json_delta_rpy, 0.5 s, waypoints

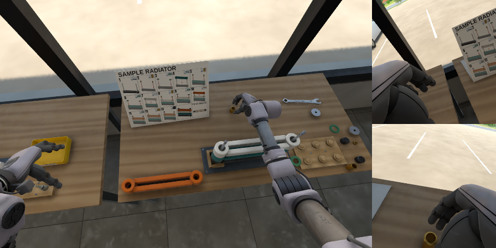R 603 -403 77, 17 37 -91, 91 -42 0, 40, tips 15 19 124, 23 74 125, 5 74 125, -11 40 67, -27 38 60. L 449 311 335, 0 -20 -98, -100 0 0, 96, tips 15 12 123, 26 -105 124, 5 -106 125, -16 -106 122, -40 -102 103. Base. Head -17 64. Camera 219 -18 873, 42 -13 -90, -30 -96 0

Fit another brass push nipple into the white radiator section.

{"right": {"position": {"x": 18.3, "y": -8.6, "z": -41.6}, "rotation": {"roll": -0.1, "pitch": -0.1, "yaw": -0.1}, "grip": 0.41, "thumb": {"thumb_x": -0.1, "thumb_y": 0.0, "thumb_z": 0.0}, "index": {"index_x": -0.1, "index_y": 0.2, "index_z": -0.1}, "middle": {"middle_x": 0.0, "middle_y": 0.0, "middle_z": -0.1}, "ring": {"ring_x": 0.0, "ring_y": 0.1, "ring_z": 0.0}, "little": {"little_x": 0.0, "little_y": 0.0, "little_z": 0.2}}, "left": {"position": {"x": 0.8, "y": -0.1, "z": 0.4}}, "base": {"forward": 0.0, "left": 0.1, "turn_left": 0.0}, "head": {"pan": 0.1, "tilt": 0.0}}
